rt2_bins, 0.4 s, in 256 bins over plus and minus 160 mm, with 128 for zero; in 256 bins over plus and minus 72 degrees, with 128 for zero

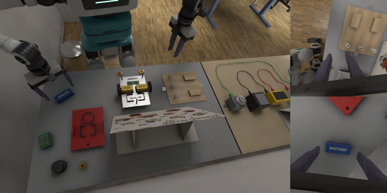R 341 -331 70, 0 1 -100, 37 -93 0, 116. L 362 277 193, 1 -1 -100, 99 15 1, 41. Base. Camera 813 -123 736, -40 25 -88, 37 93 10

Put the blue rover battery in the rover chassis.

0 128 128 128 128 128 128 24 112 165 120 128 128 136 172 128 128 128
